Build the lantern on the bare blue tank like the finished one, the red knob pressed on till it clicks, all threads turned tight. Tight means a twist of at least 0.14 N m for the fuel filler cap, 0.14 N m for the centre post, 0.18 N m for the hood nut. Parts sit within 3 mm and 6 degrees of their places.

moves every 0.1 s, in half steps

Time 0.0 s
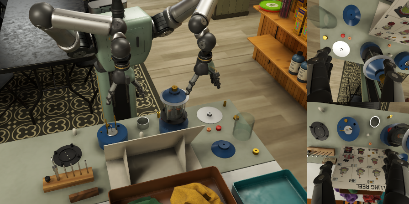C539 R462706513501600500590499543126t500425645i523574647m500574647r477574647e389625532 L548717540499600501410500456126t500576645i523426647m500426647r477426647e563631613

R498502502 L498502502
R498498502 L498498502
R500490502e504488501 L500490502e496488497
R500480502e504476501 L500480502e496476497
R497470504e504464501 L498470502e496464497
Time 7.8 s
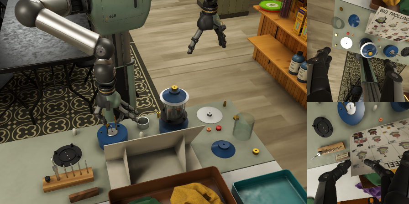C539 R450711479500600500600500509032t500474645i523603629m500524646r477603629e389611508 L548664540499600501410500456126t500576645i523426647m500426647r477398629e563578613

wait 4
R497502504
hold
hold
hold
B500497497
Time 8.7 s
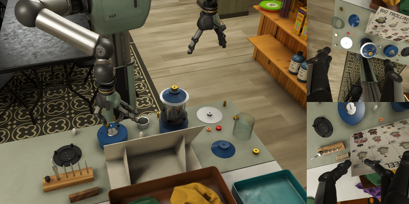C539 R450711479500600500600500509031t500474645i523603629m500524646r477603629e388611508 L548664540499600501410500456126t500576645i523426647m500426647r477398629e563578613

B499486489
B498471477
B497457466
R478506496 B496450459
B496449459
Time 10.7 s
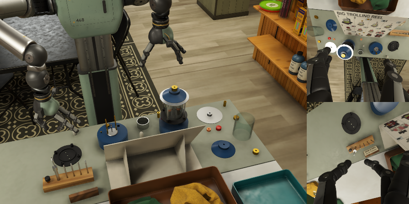C539 R394711471500600500600500492032t500474645i523603629m500524646r477603629e338611510 L502665513499600501404500472126t500575645i523427647m500427647r477398629e528579583

L533542521500490500500t500490500i500510500m500510500
L551560530500486500500t500489500i500511500m500511500
L566574537500482500500t500491500i500511500m500511500
L577586543500480500500t500492500i500511500m500511500
L577590543498478498500t500494500i500511500m500511500
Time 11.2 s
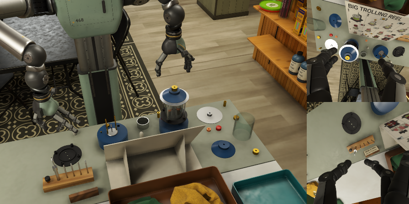C539 R393711471500600500600500491032t500474645i523603629m500524646r477603629e338611510 L516681521499600501409500459101t500561645i523443647m500443647r477398629e540589588

L575590543498478498500t500494500i500511500m500511500e555566531
L573586543500480500500t500494500i500511500m500511500e553572533
L575586543500480500500t500492500i500511500m500511500e548576536
L576586541500478498500t500492499i500511500m500511500e540572536
L576588541498478498500t500491499i500512500m500512500e534572537
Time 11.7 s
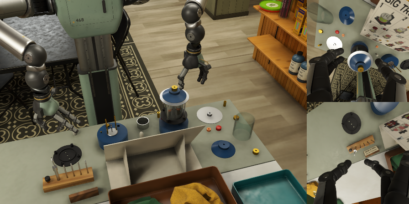C539 R393711471500600500600500491032t500474645i523603629m500524646r477603629e338611510 L537705532500600501419501442076t500553646i523459647m500459647r477398629e554608599

L574588541498480498500t500490500i500512500m500512500e528566536
L573588543500480498500t500490500i500506500m500506500e524570535
L574586541500478498500t500490500i500505500m500505500e518568532
L574588541500478500500t500491500i500504500m500504500e514560533
L574588541498480500500t500490500e509552528
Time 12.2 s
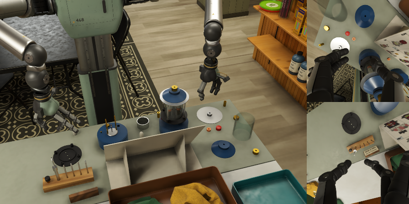C539 R394711471500600500600500491032t500474645i523603629m500524646r477603629e338611510 L558729544500600502432502427053t500540645i523469647m500469647r477398629e561627609

L574586541498480498500t500496500i500501500m500501500e506548522
L574588541500478498500t500489498i500509498m500509498r500502502
L574588541500478500500t500499500i500501500m500501500r500499500
L572588538498480498500t500496500e499538494
L574588541500480498500t500498500
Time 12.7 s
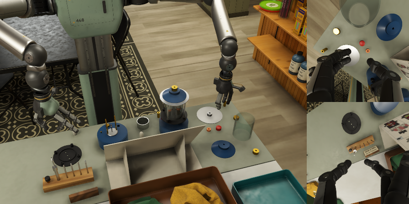C539 R394711471500600500600500492032t500474645i523603629m500524646r477603629e338611510 L576750554500600503446502416040t500532645i523475646m500475646r477397629e561639611

L573588543500478500500t500497500i500498500m500498500
L572588540498478500500
L564580537498482498500
L555566531500486498500
L538548524500488498500
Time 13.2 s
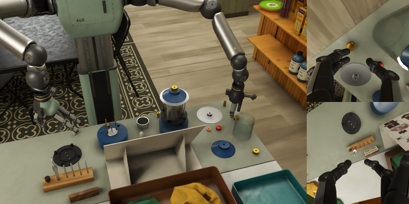C539 R394711471500600500600500492032t500474645i523603629m500524646r477603629e338611510 L597774565500600503463503407040t500530645i523472647m500472647r477398630e558651604

L524530515500492498500
L513516509
L505508505498498500500
hold
hold
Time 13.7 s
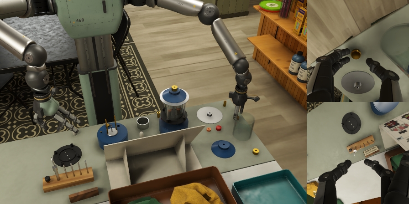C539 R394711471500600500600500491032t500474645i523603629m500524646r477603629e338611510 L601779568500600503467503406040t500530645i523472647m500472647r477398630e557656601

hold
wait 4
L496500501
L494500501
L496500501
hold
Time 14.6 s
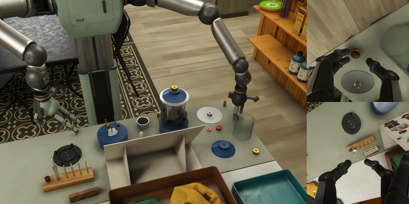C539 R394711471500600500600500492032t500474645i523603629m500524646r477603629e338611510 L601779567501600503467503406040t500530645i523472647m500472647r477398630e557656602

hold
L498506510502500498500
L499512514
L500522512
L497528506
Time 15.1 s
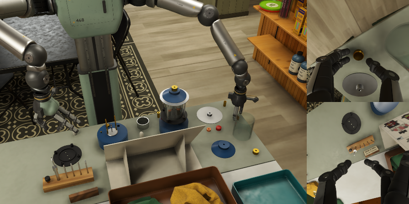C539 R394711471500600500600500491032t500474645i523603629m500524646r477603629e338611510 L601782570501600504467504406040t500530645i523472647m500472647r477398630e556657601

L496524501
L498514500
hold
hold
Lt500499500i500502500m500502500r500499499
Lt500495500i500505500m500505500
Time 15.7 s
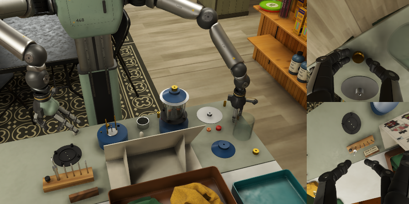C539 R394711471500600500600500491032t500474645i523603629m500524646r477603629e338611510 L601785569501600504467504406039t500529645i523473647m500473647r477398630e555660600

Lt500492500i500509500m500509500
Lt500489500i500510500m500510500
L498500502t500497499i500502499m500502499r500499499
Lt500499500i500501500m500501500
Lt500501500i500502500
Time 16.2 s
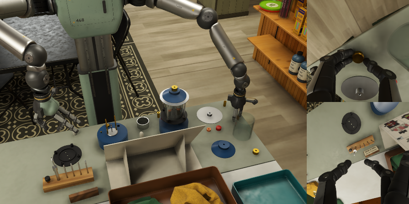C539 R394711471500600500600500491032t500474645i523603629m500524646r477603629e338611510 L601785569501600504467504406026t500523645i523480646m500479646r477399631e555660600

Lt500497500i500502500m500503500
Lt500493499i500505499m500505499r500501501
Lr500505504
Lm500505498r500507505
Lt500494498i500503499m500507498r500507506
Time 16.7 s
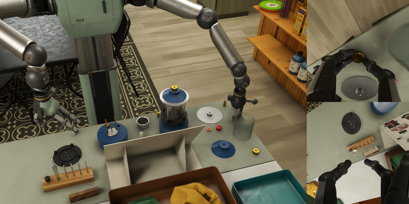C539 R394711471500600500600500491032t500474645i523603629m500524646r477603629e338611510 L601785569501600504467504406023t500520645i523483646m500480647r477405636e555660600

Lt500493498i500504499m500508498r500507505
Lt500492497i500505498m500509497r500507504
Lr500507504
L498498502r500506504
L498486502i500504499r500507504
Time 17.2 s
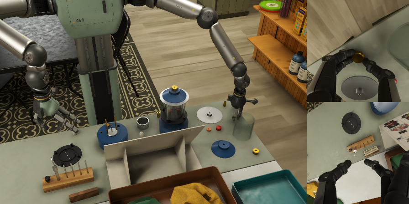C539 R394711471500600500600500491032t500474645i523603629m500524646r477603629e338611510 L601785569501600504467504406022t500520644i523484645m500481646r477414641e555660600

L496468499
L483442495r500503501
L466422487m500509498r500502501
L441408476t500491497i500505498r500502501
L422406471t500490497i500506498m500510497r500503501
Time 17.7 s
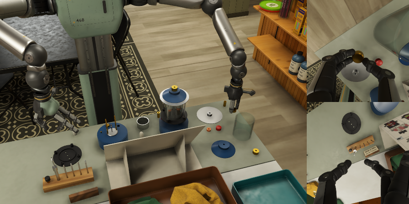C539 R394711471500600500600500491032t500474645i523603629m500524646r477603629e338611510 L592766565501600503467504406022t500520644i523484646m500481647r477420644e560647609

L413408467t500489496i500507498m500512496
L407410466500502500500t500488496
L405414465r500501500
L404418467e501470504
L402418469
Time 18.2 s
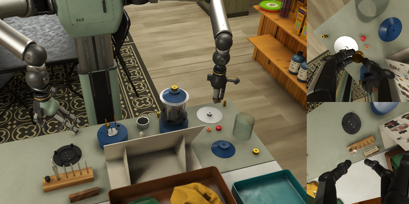C539 R394711471500600500600500491032t500474645i523603629m500524646r477603629e338611510 L567743556502600503466503406021t500519644i523485646m500481647r477423645e562638618

L399418472
L399420474502502500500
L399420474
L397418474e496458458
L398422478e490440447
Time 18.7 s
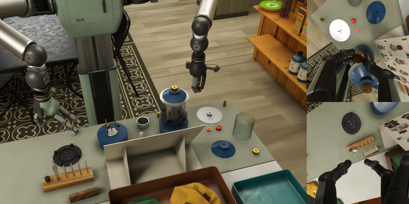C539 R394711471500600500600500491032t500474645i523603629m500524646r477603629e338611510 L541721548502600503466503406021t500519644i523485646m500481647r477423645e561631613

L396426480e483426440
L390438481e475420430
L383464482502502500500e469436419
L379492483e464458410
L379520485e460480403
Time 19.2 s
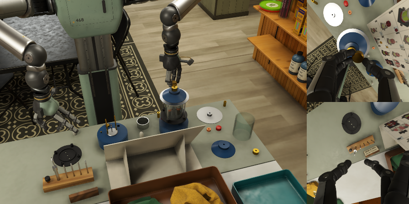C539 R393711471500600500600500491032t500474645i523603629m500524646r477603629e338611510 L510710542503600504465504406021t500519644i523485646m500481647r477423645e555615594

L378538487500502502500e453498397
L380550489e449510396
L377556493e435518392
L379558493500500502500e425526394
L383560496e423534404
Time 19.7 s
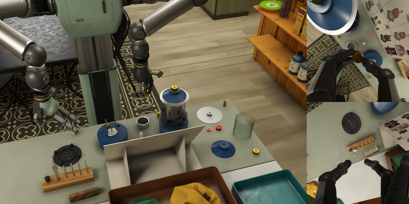C539 R393711471500600500600500492032t500474645i523603629m500524646r477603629e338611510 L481723539502600504464504407021t500519644i523485646m500481647r477423645e538618564

L384560498e412540410
L385562502500502502500e406542419
L387566503
L391570505
Re506498499 L399574505e413576457
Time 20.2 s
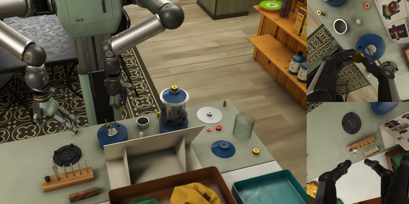C539 R393711471500600500600500491032t500474645i523603629m500524646r477603629e338611510 L447742539502600504463504407021t500519644i523485646m500481647r477423645e511632543

L415578506
L433584508
L452586507
L471568505
L485544503
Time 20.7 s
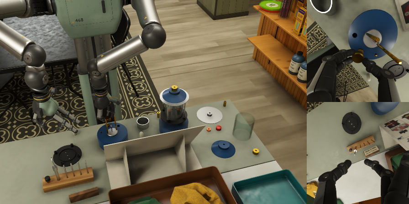C539 R393711471500600500600500491032t500474645i523603629m500524646r477603629e338611510 L433762540502600504463504407021t500519644i523485646m500481647r477423645e494651539

L493526503
L497514504t500493498i500504499m500509497
hold
hold
hold
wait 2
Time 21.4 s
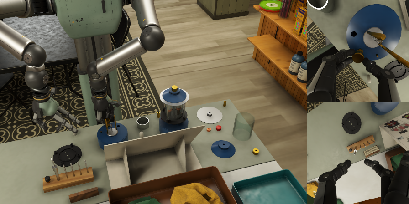C539 R393711471500600500600500491032t500474645i523603629m500524646r477603629e338611510 L432764540502600504463504407021t500520645i523484646m500481647r477423645e492653539

hold
hold
L504502503
L506502503
L504502503
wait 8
L500504498502500502500
